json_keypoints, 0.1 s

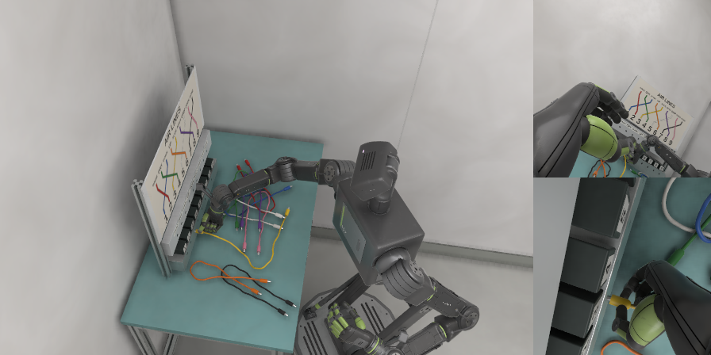R 551 -381 43, 73 41 -54, -32 -50 -81, 1, tips 17 35 106, 18 58 108, 7 45 62, -10 43 56, -22 42 51. L 209 181 251, 8 -99 7, -85 -10 -51, 29, tips 15 -25 125, 21 -69 125, 4 -69 125, -12 -69 122, -27 -71 109. Base. Camera 644 779 1746, -20 -61 -77, -94 33 -2
{"right": {"points": [462.9, -430.5, 107.7, 554.0, -375.5, 51.2, 547.2, -386.2, 34.0], "thumb": [16.7, 34.9, 106.1], "index": [18.3, 57.5, 108.3], "middle": [6.6, 44.9, 62.2], "ring": [-10.2, 42.9, 55.7], "little": [-22.0, 41.7, 50.5]}, "left": {"points": [199.5, 300.3, 243.0, 188.3, 178.4, 238.7, 230.3, 183.5, 263.7], "thumb": [15.3, -24.9, 124.5], "index": [21.0, -68.8, 125.3], "middle": [4.1, -69.1, 125.2], "ring": [-12.4, -69.3, 121.7], "little": [-27.4, -71.4, 109.3]}, "base": [0.0, 0.0, 0.000]}

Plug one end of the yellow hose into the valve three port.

{"right": {"points": [466.0, -437.8, 104.3, 560.2, -380.2, 56.1, 554.6, -389.0, 39.0], "thumb": [21.3, 60.3, 88.3], "index": [24.4, 32.2, 88.3], "middle": [6.6, 44.8, 62.1], "ring": [-10.7, 43.7, 55.1], "little": [-22.2, 41.6, 50.8]}, "left": {"points": [199.4, 300.0, 243.1, 188.1, 178.1, 238.7, 230.2, 183.2, 263.8], "thumb": [15.4, -24.6, 124.6], "index": [21.0, -68.6, 125.8], "middle": [4.1, -69.3, 125.3], "little": [-27.3, -71.0, 109.1]}}
